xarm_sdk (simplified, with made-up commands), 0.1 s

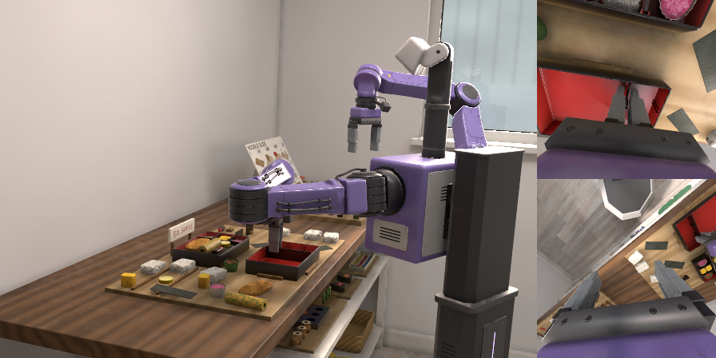R 351 -76 326, 0 0 -100, 0 100 0, 94. L 390 240 50, 0 0 -100, 48 -88 1, 12. Base. Camera -886 1413 542, 74 -66 -17, -66 -75 4
right.set_servo_cartesian([351.0, -75.9, 326.0, 180.0, 0.0, 180.0])
right.set_gripper_position(850)
left.set_servo_cartesian([390.2, 240.2, 50.4, 179.7, 0.0, 28.5])
left.set_gripper_position(106)
base.move(0.0, 0.0, 0.0)

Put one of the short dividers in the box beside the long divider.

right.set_servo_cartesian([351.0, -76.0, 326.0, 180.0, 0.0, 180.0])
left.set_servo_cartesian([390.3, 240.3, 69.3, 179.7, 0.0, 29.0])
